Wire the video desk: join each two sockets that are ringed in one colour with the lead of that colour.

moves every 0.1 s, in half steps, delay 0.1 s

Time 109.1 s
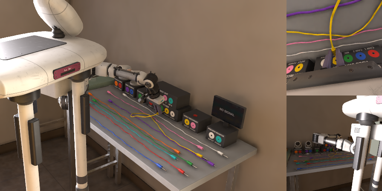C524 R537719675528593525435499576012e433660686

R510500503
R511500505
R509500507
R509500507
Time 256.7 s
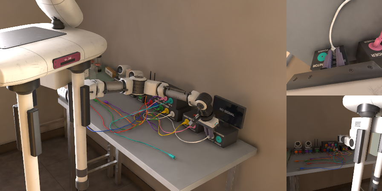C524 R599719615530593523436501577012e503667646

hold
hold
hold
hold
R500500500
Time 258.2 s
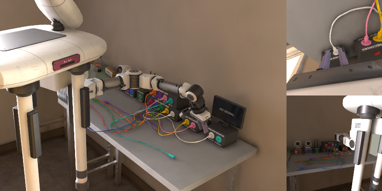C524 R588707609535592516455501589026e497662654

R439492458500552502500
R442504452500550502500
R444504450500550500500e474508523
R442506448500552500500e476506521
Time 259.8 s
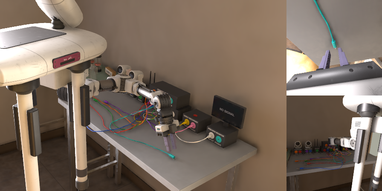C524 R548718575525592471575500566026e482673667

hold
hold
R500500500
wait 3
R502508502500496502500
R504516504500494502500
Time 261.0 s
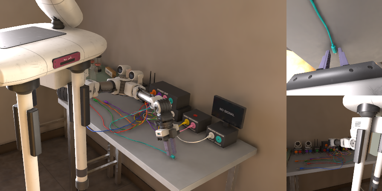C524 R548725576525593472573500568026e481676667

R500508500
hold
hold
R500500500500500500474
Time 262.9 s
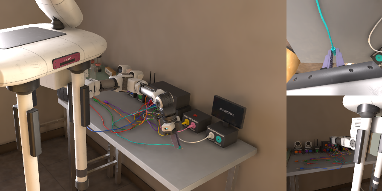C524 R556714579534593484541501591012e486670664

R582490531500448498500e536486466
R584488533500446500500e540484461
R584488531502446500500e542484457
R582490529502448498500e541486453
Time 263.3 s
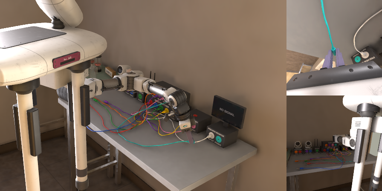C524 R573710586537593498502501600012e494666657

R578496532500448498500e537488452
R570508532500448498500e535496452
R558526532502452498500e529506456
R546540533502456500500e524514461
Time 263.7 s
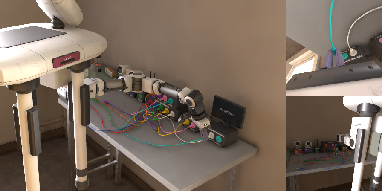C524 R590710592536593513463501593012e503664647

R540538534500462500500e517512468
R534534530500472498500e513514472
R527522523500484498500e508508481
R520512518
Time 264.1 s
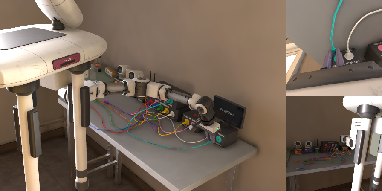C524 R599717599530593523439501579012e507667639

R511504511
R506498503500500500500
R502498500
hold
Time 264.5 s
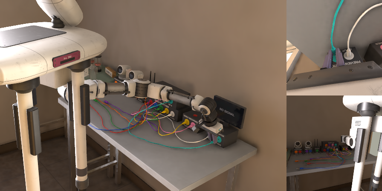C524 R602719602530592523437501577012e507667638

hold
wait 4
R502500502
R507500505
R509500507
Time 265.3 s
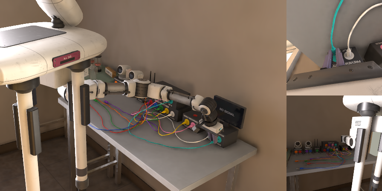C524 R602719602530592524437501577012e508667637

R509500507
R509500507
R509500509
R509500507
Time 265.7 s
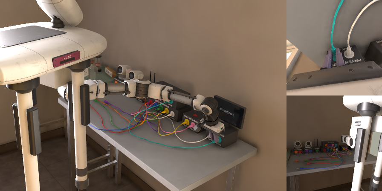C524 R604719604530592523437501577012e508667637

R509500507
R511500509
R513500513
R513500511
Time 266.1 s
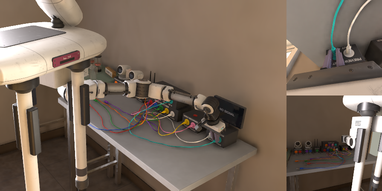C524 R605719605529593523436501577012e508667636

R518502514
R520502516
R522502518
hold
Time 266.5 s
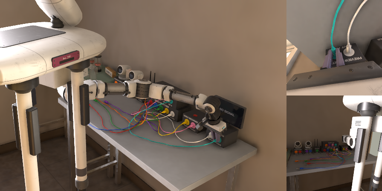C524 R606719606528593523436500577012e509667634

R511502511
R509502507
R504500504
R502500502
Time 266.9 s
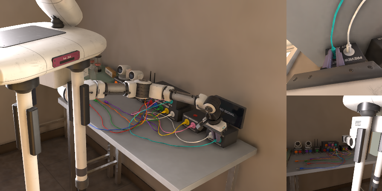C524 R606719606528593523436500577012e509667635

R500500502
hold
hold
R502500502502500498514
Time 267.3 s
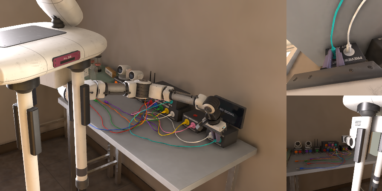C524 R606719606530593523437501577012e509667635

hold
hold
hold
hold
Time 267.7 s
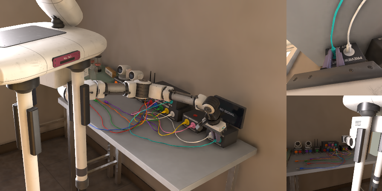C524 R606719606530592523437501577019e509667635

R500500500500500500500
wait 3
R498498498
R491484495
R483466492500498500500e497480510
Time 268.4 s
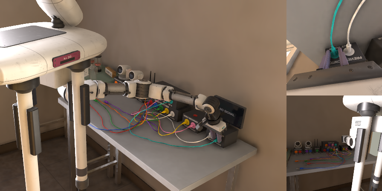C524 R606719606530592523437501577026e508667636

R461452490500494500500e489474525
R435448493500488500500e480478540
R410456502500482500500e470488556
R393464516500478502500e461494565
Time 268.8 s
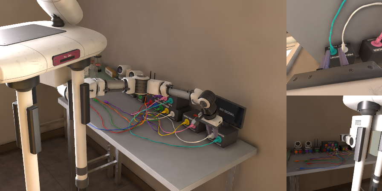C524 R598710604529592525433501574026e506663641

R389468530500476502500e453494568
R390468542500474502500e445468568
R393468548500474502500
R393474554500476502500
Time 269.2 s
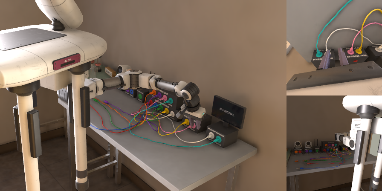C524 R575702610525592529422501562026e496659656

R394478556498476502500e420400563
R394474558498474502500e412362556
R392468556500474504500e413412548
R393472554498476502500e410440540
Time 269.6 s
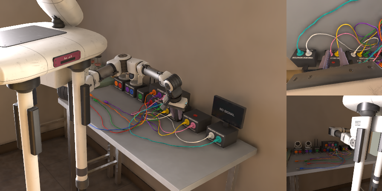C524 R553696621520592533412502547026e479643669

R398476562498474502500e401446537
R399478568500474502500e399468535
R405484573500474502500e395488536
R410490580500474502500e391496532
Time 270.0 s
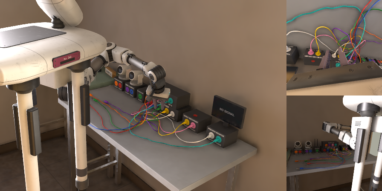C524 R530690634513592536405501530026e459633678

R415496586500474502500e388502526
R421498589500476500500e387504519
R423500589500476500500e388508510
R424500591498476502500e390508502
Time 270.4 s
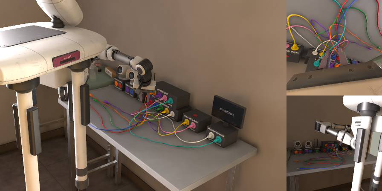C524 R512689653506593537401501512026e434633683

R424500591498476502500
R424500591500476500500
R423500589502476500500
R423502587500476502500e413506477
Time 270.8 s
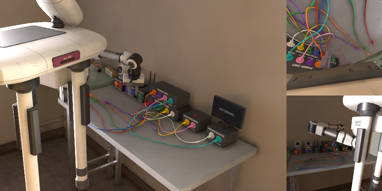C524 R495689673499593537400501494026e411636683

R423508585500476502500e419506475
R421516583500476500500e423512474
R416526578500476500500e427518474
R413534572502474500500e432522471
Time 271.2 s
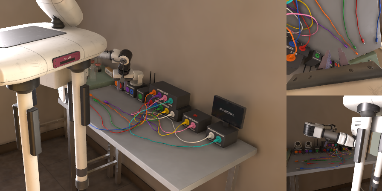C524 R478691691492593536403501476026e392638677

R415542566502476500500e438526471
R415546564500476500500e444526470
R414550562500476502500e451526471
R416552562500476500500e459528474
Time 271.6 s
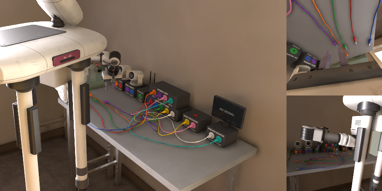C524 R457701708484593533410501456026e376645670

R426552555500478500500e466528480
R437554545500480500500e476528485
R452550536502484500500e485526490
R465542526502488500500
